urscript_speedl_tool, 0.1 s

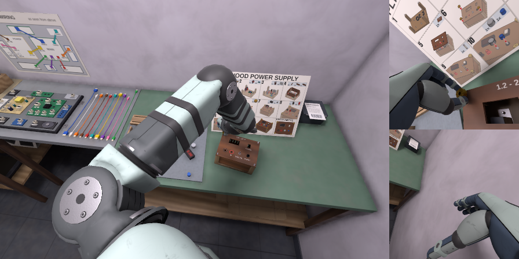R 520 215 -184, 0 100 0, 69 0 73, 81, tips 13 -10 103, 18 89 104, 3 90 105, -11 90 102. L 134 671 512, -2 100 3, 17 3 -98, 6, tips 13 -26 104, 14 -51 106, 6 -38 59, -9 -35 52. Base. Head 43 52. Camera 764, 0 79 62, 100 0 0

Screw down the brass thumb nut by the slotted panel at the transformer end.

speedl(in_tool([0.000, 0.000, 0.000, 0.00, 0.00, 0.00]), a=5) # right
rq_move(0) # right
set_thumb([0.000, 0.000, 0.000]) # right
set_index([0.000, 0.000, 0.000]) # right
set_middle([0.000, 0.000, 0.000]) # right
set_ring([0.000, 0.000, 0.000]) # right
speedl(in_tool([0.000, 0.000, 0.000, 0.00, 0.00, 0.00]), a=5) # left
rq_move(255) # left
set_thumb([0.000, 0.000, 0.000]) # left
set_index([0.013, 0.007, 0.001]) # left
set_middle([0.000, 0.000, 0.000]) # left
set_ring([0.000, 0.000, 0.000]) # left
set_base([0.000, 0.000, 0.00])
set_head([0.00, 0.00])
